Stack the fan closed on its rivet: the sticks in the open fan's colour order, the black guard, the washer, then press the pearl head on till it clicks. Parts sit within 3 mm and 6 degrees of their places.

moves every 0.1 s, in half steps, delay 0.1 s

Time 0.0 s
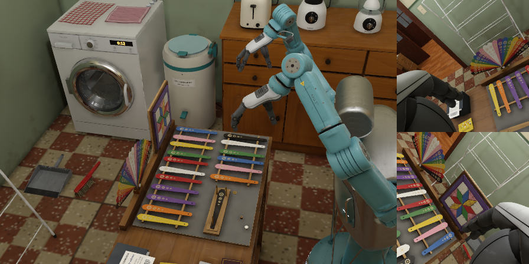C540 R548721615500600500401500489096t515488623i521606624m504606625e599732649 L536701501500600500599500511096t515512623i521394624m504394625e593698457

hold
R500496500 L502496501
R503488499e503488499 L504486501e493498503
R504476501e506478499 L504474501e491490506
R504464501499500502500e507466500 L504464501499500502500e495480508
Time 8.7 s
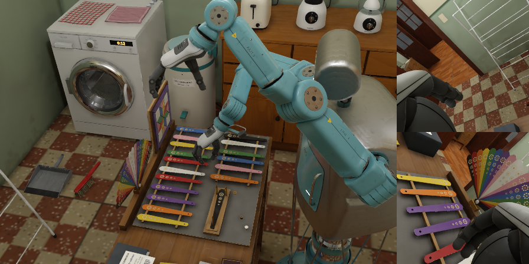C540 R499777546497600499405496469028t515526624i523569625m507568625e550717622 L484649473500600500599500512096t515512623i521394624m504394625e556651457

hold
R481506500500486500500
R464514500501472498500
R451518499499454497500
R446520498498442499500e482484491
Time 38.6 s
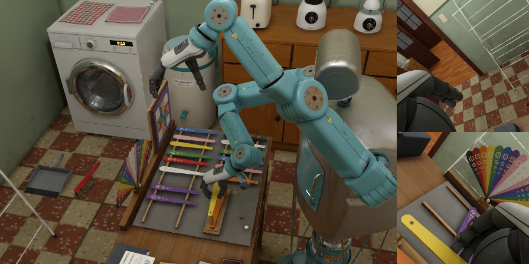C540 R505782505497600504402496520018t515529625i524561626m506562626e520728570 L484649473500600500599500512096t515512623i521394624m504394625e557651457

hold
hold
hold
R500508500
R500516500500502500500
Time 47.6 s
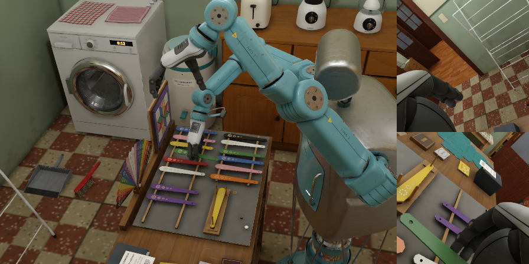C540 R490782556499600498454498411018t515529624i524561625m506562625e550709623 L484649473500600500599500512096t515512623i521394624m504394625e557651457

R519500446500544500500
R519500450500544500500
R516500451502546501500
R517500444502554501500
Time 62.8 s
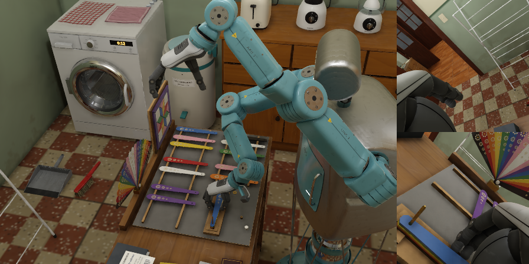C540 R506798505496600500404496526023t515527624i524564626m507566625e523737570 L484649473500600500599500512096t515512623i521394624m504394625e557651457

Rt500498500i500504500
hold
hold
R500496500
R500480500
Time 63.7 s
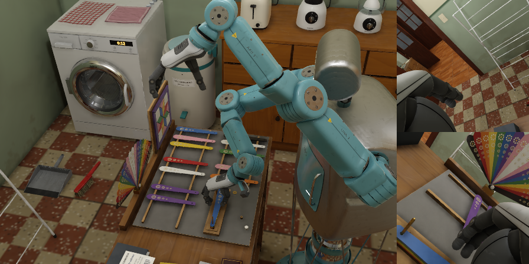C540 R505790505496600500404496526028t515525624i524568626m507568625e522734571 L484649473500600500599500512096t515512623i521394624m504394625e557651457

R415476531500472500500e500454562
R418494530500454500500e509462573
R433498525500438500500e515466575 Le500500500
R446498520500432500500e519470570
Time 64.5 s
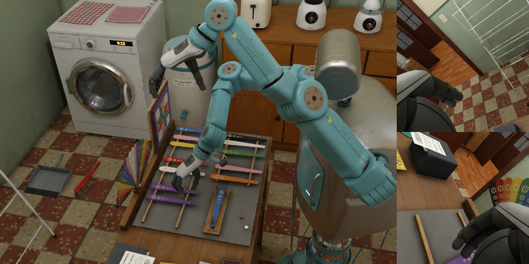C540 R480783515498600498409497458028t515525624i524568626m507568625e525717594 L484649473500600500599500512096t515512623i521394624m504394625e557651457

R462504514499440502500e496466499
R465506513499444502500e490474489
R466512511499450502500e492498483
R470518509500452500500e494532480
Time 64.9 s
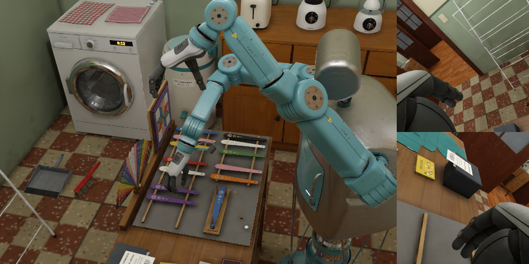C540 R472784518499600497435497424028t515525624i524568626m507568625e525711595 L484649473500600500599500512096t515512623i521394624m504394625e557651457

R474532507500448500500e497570472 Le500500500
R480550506500440500500e496586455
R489558505500450500500
R497548501499472502500
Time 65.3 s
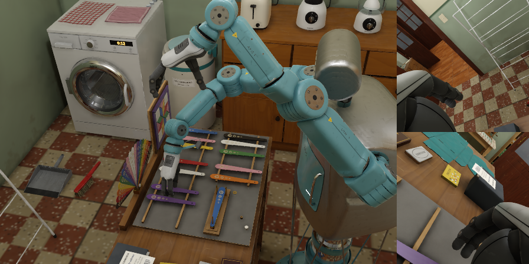C540 R466790520501600497468497405028t515525624i524568626m507568625e524723588 L484649473500600500599500512096t515512623i521394624m504394625e557651457

R499530502
R499514502
hold
R500502500
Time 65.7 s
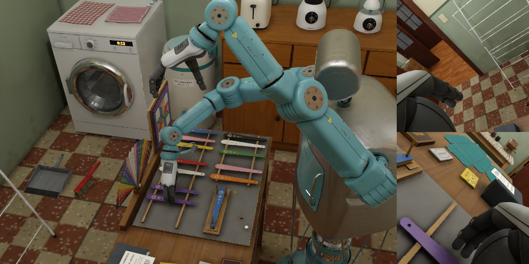C540 R466797520501600496479496402028t515525624i524568626m507568625e524729584 L484649473500600500599500512096t515512623i521394624m504394625e557651457

hold
R500500500
hold
R498502499
R499506497
R501512496499500497500
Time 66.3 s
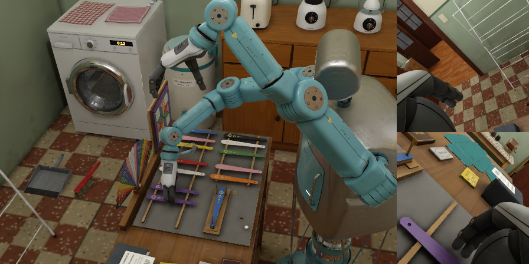C540 R466798520500600496479497402028t515525624i524568626m507568625e524729583 L484649473500600500599500512096t515512623i521394624m504394625e557651457

R501516496
R499516497
R501514498
R500510500t500504500i500496500m500497500
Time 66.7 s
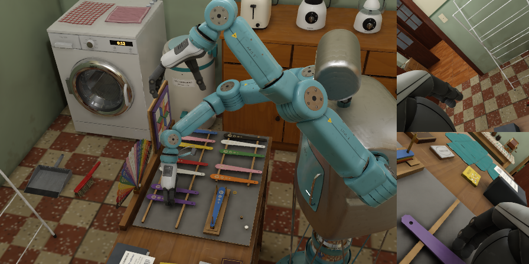C540 R466801519502600496479497402028t515525624i524568626m507568625e524731581 L484649473500600500599500512096t515512623i521394624m504394625e557651457

R500504500500502500500t500506500i500495500m500496500
Ri500494500m500496500
Rt500504500i500495500m500496500
Rt501502499i500499499m500499500
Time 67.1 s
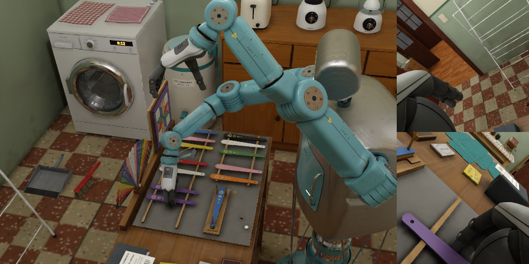C540 R466802519502600496478497402020t515530625i524564626m507565625e524732581 L484649473500600500599500512096t515512623i521394624m504394625e557651457

Rt501505498i500499499
R500496500m500500499
R500480500t500505499i499497500m500497499
R500460500500504500500i499496499
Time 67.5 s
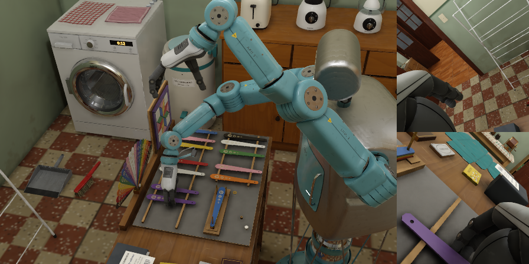C540 R466802519502600496478497402019t515531624i524564625m507565625e524731581 L484649473500600500599500512096t515512623i521394624m504394625e557651457

R503440499502522501500
R508430498502538501500e501432553
R520436494502548501500e503424550
R530452491500550500500
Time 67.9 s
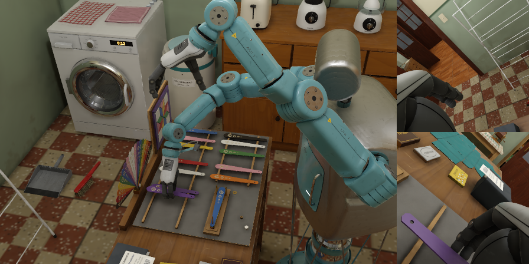C540 R466790519500600497465497406018t515530624i524562625m507564625e524723589 L484649473500600500599500512096t515512623i521394624m504394625e557651457

R538468486500550500500
R540480486501548498500
R542488484501548498500
R544494484502554501500
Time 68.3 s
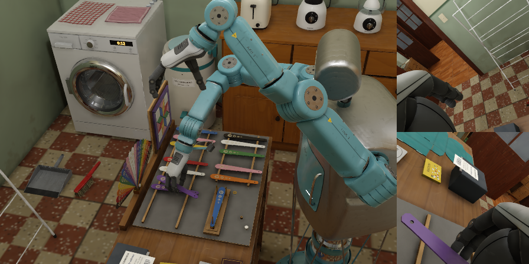C540 R474783517499600498435498424018t515530624i524562625m507564625e525712595 L484649473500600500599500512096t515512623i521394624m504394625e557651457

R550496482501562503500
R552498479501566503500
R553498477501566503500
R558500478503566502500
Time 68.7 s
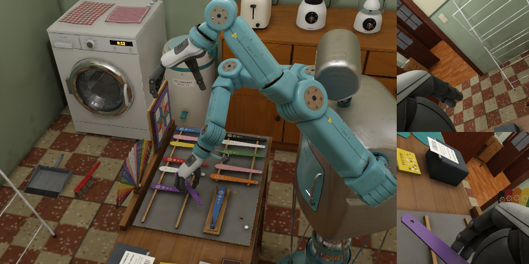C540 R484782513497600500410498457018t515530624i524562625m507564625e524717593 L484649473500600500599500512096t515512623i521394624m504394625e557651457

R562500479503566502500e479526426
R565502478502562501500e482528419
R570502477503556499500i500498500e488532416
R561504480503540499500e495530432 Le498502499
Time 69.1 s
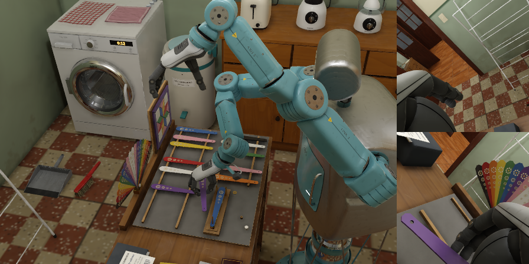C540 R496782508496600502400496503018t515530624i524562625m507564625e521723579 L484649473500600500599500512096t515512623i521394624m504394625e557651457

R543506485503520499500e498520456
R524508492
hold
R504502501500500500500
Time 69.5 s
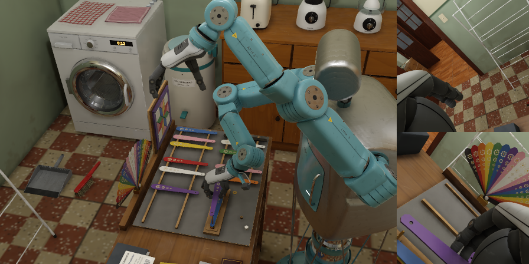C540 R506783505497600504402496521018t515530624i524563626m507564625e520728569 L484649473500600500599500512096t515512623i521394624m504394625e557651457

hold
hold
hold
hold
R500508500500504500500
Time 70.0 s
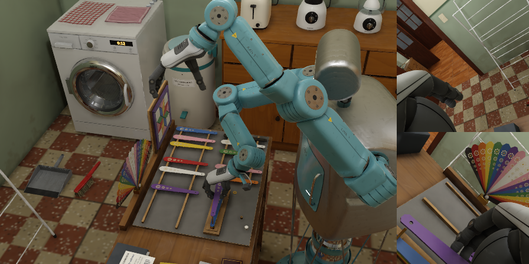C540 R507783505497600504402496521018t515530624i524563626m507564625e520728569 L484649473500600500599500512096t515512623i521394624m504394625e557651457

R500518500500508500500
R501520498
R500516500
hold
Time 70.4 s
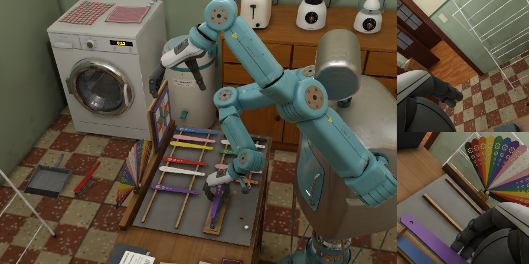C540 R507786505497600504403496525018t515530624i524563626m507564625e520730568 L484649473500600500599500512096t515512623i521394624m504394625e557651457

hold
hold
R501500498
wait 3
R500504500500502500500t502506499
R500508500
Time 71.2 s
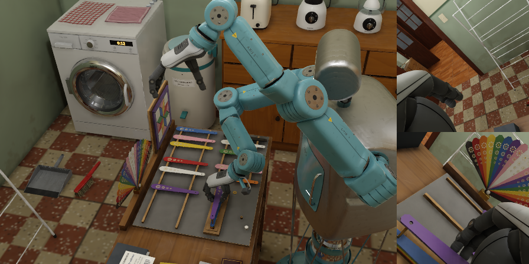C540 R507787505497600504403496525018t515530624i524563626m507564625e521730568 L484649473500600500599500512096t515512623i521394624m504394625e557651457

R500510500
R500508500
hold
hold
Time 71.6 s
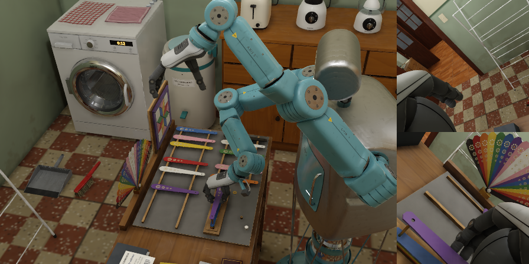C540 R507788505497600504403496525018t516530624i524563626m507564625e521731568 L484649473500600500599500512096t515512623i521394624m504394625e557651457

hold
R500492500t500505499
R500486500
R500488500
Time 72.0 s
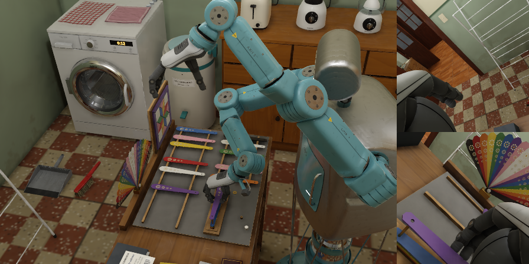C540 R507787505497600504403496525018t515530624i524563626m507564625e521731568 L484649473500600500599500512096t515512623i521394624m504394625e557651457

hold
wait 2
R500502500
R500504500500498500500
hold
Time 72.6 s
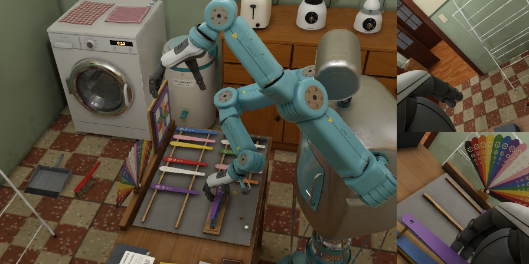C540 R507787505497600504403496525018t515530625i524563626m507564625e521731568 L484649473500600500599500512096t515512623i521394624m504394625e557651457

R500500500500498500500
hold
hold
hold
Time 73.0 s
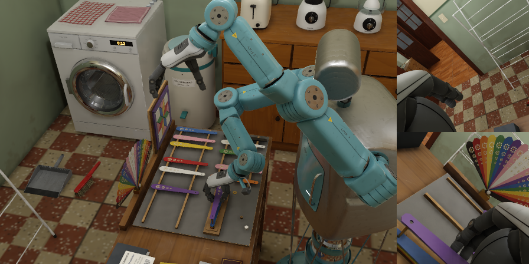C540 R507787505497600504403496524018t515530625i524563626m507564625e521731568 L484649473500600500599500512096t515512623i521394624m504394625e557651457

R501500503
hold
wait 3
R499500497
hold
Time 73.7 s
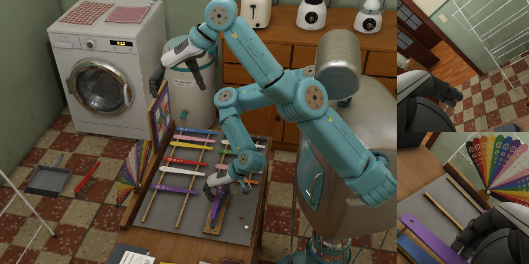C540 R507787505497600504403496524018t515530625i524563626m507564625e521731568 L484649473500600500599500512096t515512623i521394624m504394625e557651457

hold
hold
R500504500
R500506500
R500508500
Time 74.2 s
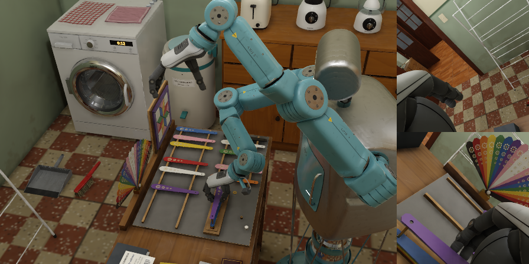C540 R507787505497600504403496524018t515530625i524563626m507564625e521731568 L484649473500600500599500512096t515512623i521394624m504394625e557651457

R500508500
hold
hold
hold
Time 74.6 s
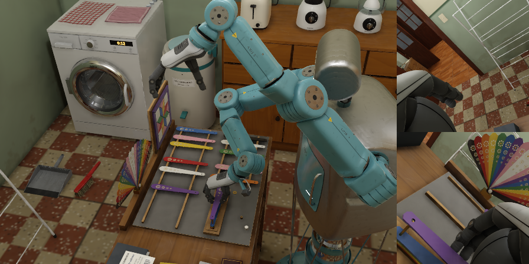C540 R507789505497600504403496524018t515530625i524563626m507564625e521732568 L484649473500600500599500512096t515512623i521394624m504394625e557651457

hold
R502500501
hold
hold
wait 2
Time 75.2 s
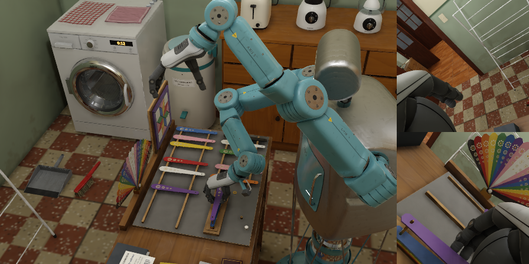C540 R507789505497600504403496524018t515530625i524563626m507564625e521732568 L484649473500600500599500512096t515512623i521394624m504394625e557651457

R498500499
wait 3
R500506500t499505499
R499514502e501500503
R499522502497500501500e502504504 Le500500500
R500524500496500502500
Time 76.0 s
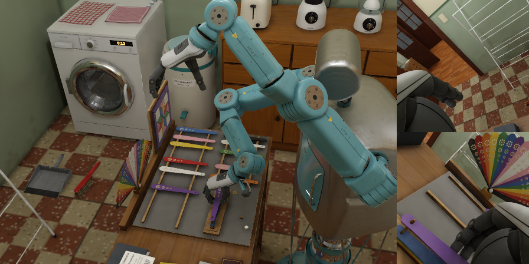C540 R507790505497600504403496524018t514530625i524563626m507564625e521732568 L484649473500600500599500512096t515512623i521394624m504394625e557651458

R500526500496500502500
R500524500497500501500
R502520501
R499516502t501504499i500498499
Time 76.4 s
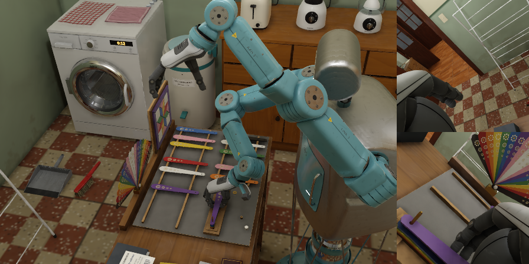C540 R507795505496600502403496524018t514530625i524563626m507564625e522734569 L484649473500600500599500512096t515512623i521394624m504394625e557651457

R499510502t500501500i500499500m500499500
R500504500t500499500i500501500m500501500
Rt500499500i500502500m500502500
Rt500498500i500502500m500502500
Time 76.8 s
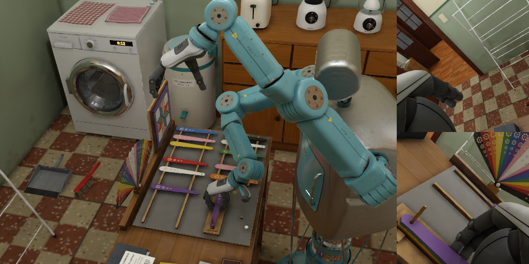C540 R507797505496600502403496524020t514529625i524563626m507564625e523735569 L484649473500600500599500512096t515512623i521394624m504394625e557651457

Rt500497500i500503500m500503500
Rt500496500i500504500m500504500
Rm500502500
Rt501499500
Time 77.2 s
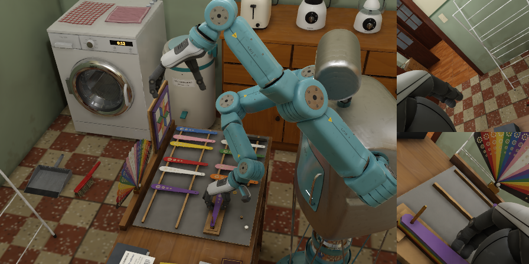C540 R507797505496600502403496524026t514526625i524567626m507568625e523735569 L484649473500600500599500512096t515512623i521394624m504394625e557651457

hold
R500496500
R500482500
R501462503498498499500
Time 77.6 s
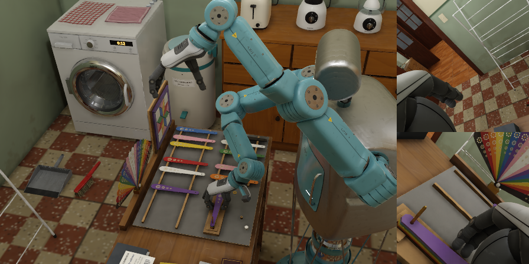C540 R507797505496600502403496524029t515525625i524568626m507568625e523735569 L484649473500600500599500512096t515512623i521394624m504394625e557651457

R500440514498490499500e490462527
R502432530500478500500e490448551
R503450550500460500500e504446589
R507476567500444500500e525450622
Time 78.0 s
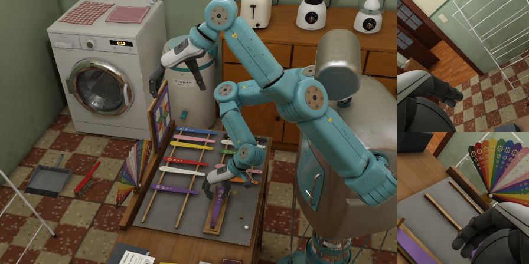C540 R507785509496600500401496513029t515525625i524568626m507568625e521728575 L484649473500600500599500512096t515512623i521394624m504394625e557651457

R509492570500436500500 Le500500500
R512496565498434499500
R514500559499434497500
R516500556499434497500
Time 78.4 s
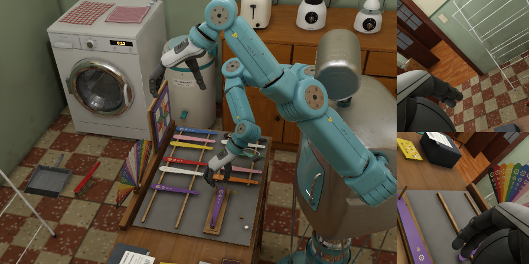C540 R509783523497600498406496467029t515525625i524568626m507568625e529719601 L484649473500600500599500512096t515512623i521394624m504394625e557651457

R519500555500434500500
R521500555500434500500e571458571
R525500553499436497500e563456553
R529500550499438497500e555460541
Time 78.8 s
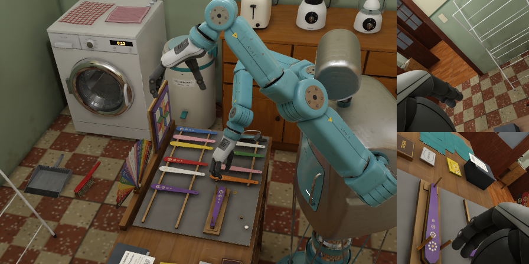C540 R514783535498600498431497428029t515525625i524568626m507568625e545711619 L484649473500600500599500512096t515512623i521394624m504394625e557651457

R531500547498442499500e547466531 Le498500499
R532500545500448500500e543480526
R536502547500454500500e550500526
R551512560498464499500e575522535
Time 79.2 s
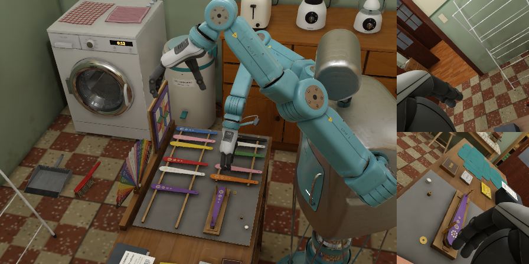C540 R520783545500600497464497407029t515525625i524568626m507568625e556705626 L484649473500600500599500512096t515512623i521394624m504394625e557651457

R560528568498474499500e590530535
R549552553500486500500e557524518
R525566531e511516502
R507558512e486512496
